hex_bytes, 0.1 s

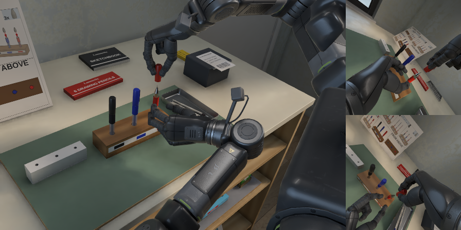R 11 391 695, 0 100 0, -88 0 48, 5, tips 16 36 124, 23 54 125, 7 57 125, -10 42 56, -22 42 51. L 31 476 656, -48 21 85, 87 0 49, 26, tips 15 -27 125, 24 -67 126, 6 -67 126, -10 -40 66, -21 -39 60. Base. Camera 1376, 7 60 80, 99 -12 0

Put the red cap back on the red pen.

8007F987D7F980380EFFF8008008008008008008008008007F480A7F88008008007FF804805800800800BC2800800800800800800800800800800800800800800800800800800
